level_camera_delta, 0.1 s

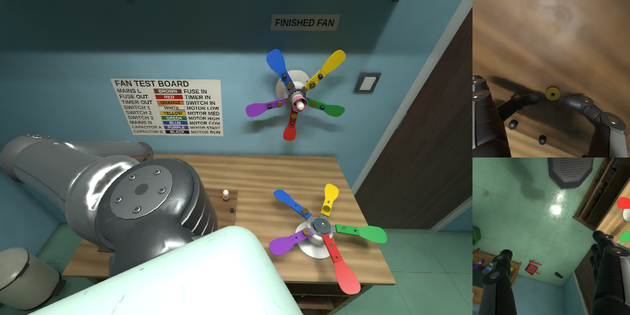R 541 332 -120, 0 100 0, -44 0 90, 126, tips 0 -75 145, 23 74 147, 0 74 147, -23 74 147. L -296 758 509, 3 100 1, -92 3 -39, 35, tips 0 28 129, 23 -101 131, 0 -25 131, -23 -102 129. Base. Head 64 42. Camera 785, 0 67 74, 100 0 0

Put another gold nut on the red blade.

R500500500500500500500 L499505501501500500501t500500500i500497498m500500500r500500500 B500500500
